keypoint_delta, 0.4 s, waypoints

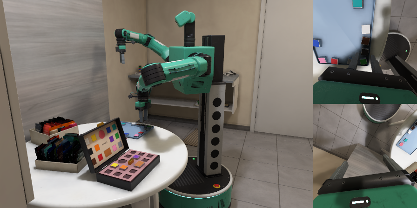R -264 152 1894, 0 100 0, 24 0 -97, 110. L -87 482 1473, 0 100 0, 55 0 83, 36. Base. Camera 1258, 0 25 97, 100 1 0

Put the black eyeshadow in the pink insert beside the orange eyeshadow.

R500500500500500500500500500 L499532499500500500500500500 B500500500
